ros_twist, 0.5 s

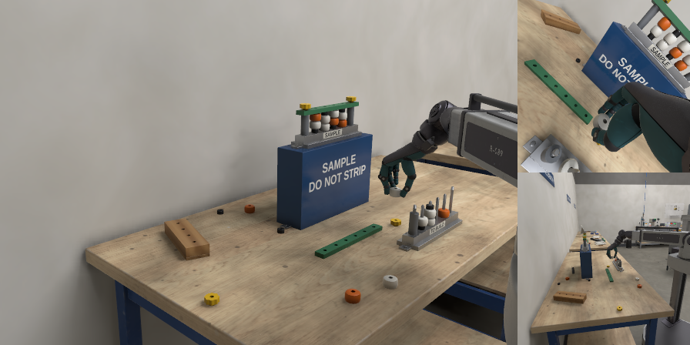R 399 -486 124, 0 0 -100, 98 -20 0, 26, tips 15 26 122, 21 66 123, 4 67 123, -12 60 119, -28 62 108. Base. Camera 209 807 526, 39 -88 -27, -91 -41 0

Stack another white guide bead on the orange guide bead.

twist: {linear: {x: -0.161, y: -0.157, z: 0.043}, angular: {x: 0.01, y: -0.01, z: 0.04}}
gripper: {position: 0.010}
thumb: {thumb_x: 0.001, thumb_y: 0.009, thumb_z: -0.004}
index: {index_x: 0.000, index_y: -0.004, index_z: 0.000}
middle: {middle_x: 0.000, middle_y: -0.002, middle_z: 0.000}
ring: {ring_x: 0.000, ring_y: -0.002, ring_z: 0.000}
little: {little_x: 0.000, little_y: 0.000, little_z: 0.000}
cmd_vel: {linear: {x: 0.000, y: 0.000}, angular: {z: 0.000}}
